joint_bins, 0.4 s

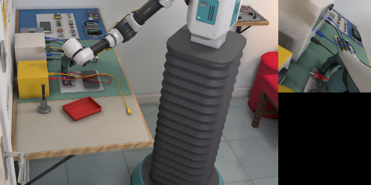R joints 5 40 81 7 -111 131, 290 -593 21, 3 -9 -100, -77 -63 3, 14, tips 15 29 125, 23 61 125, 6 57 126, -10 40 66, -21 39 59. Torso joints 436. Base. Camera 1596 434 1020, -75 -35 -56, -47 88 8

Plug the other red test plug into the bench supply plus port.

128 128 128 128 128 128 0 129 141 124 127 123 126 127 125 125 128 128 126 128 128 127 128 128 128 128
